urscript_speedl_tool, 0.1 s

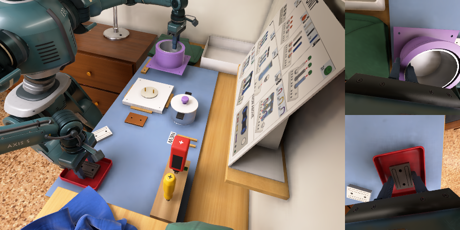R -236 618 348, 1 100 -1, -27 0 -96, 47. L 51 515 1004, 0 100 1, -46 1 -89, 14. Base. Camera 654, 5 71 70, 100 -7 0

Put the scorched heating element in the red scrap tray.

speedl(in_tool([-0.001, -0.002, 0.009, 0.00, 0.00, 0.00]), a=5) # right
rq_move(116) # right
speedl(in_tool([0.000, 0.000, 0.000, 0.00, 0.00, 0.00]), a=5) # left
rq_move(255) # left
set_base([0.000, 0.000, 0.00])
